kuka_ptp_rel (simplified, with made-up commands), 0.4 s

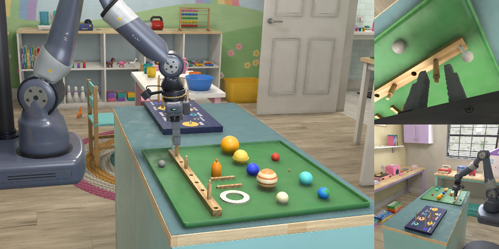R joints 15 27 105 0 43 0, 438 -99 74, 9 -3 -100, 26 97 0, 26. Torso joints 447. Base. Camera 104 -1400 523, 26 92 -29, 97 -26 3

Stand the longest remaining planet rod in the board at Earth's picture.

PTP_REL {A1 -0.04, A2 2.01, A3 0.54, A4 -0.01, A5 -2.55, A6 0.05}
